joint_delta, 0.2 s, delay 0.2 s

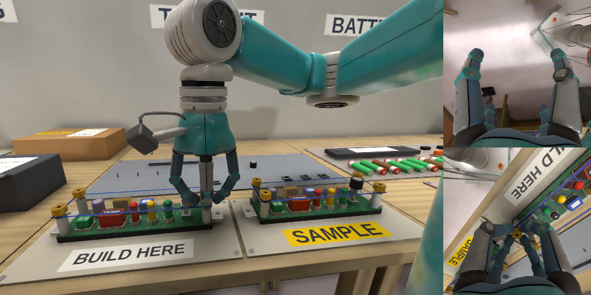R joints 55 59 -50 134 81 -101 121, 327 -224 907, 1 0 -100, 78 -63 1, 17, tips 0 -16 121, 15 0 121, 0 14 121, -14 0 122. L joints 87 103 -51 119 -59 108 -46, 311 398 1147, 0 0 -100, 0 -100 0, 126, tips 0 73 123, 73 0 123, 0 -73 123, -73 0 123. Torso joints 419. Base. Head -46 17. Camera 142 -67 1057, 67 -69 -29, -72 -70 0

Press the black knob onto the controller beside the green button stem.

R513508505503520499503507t500498501i503500501m500503501r495500501 L501500501499501501500500 B500500500
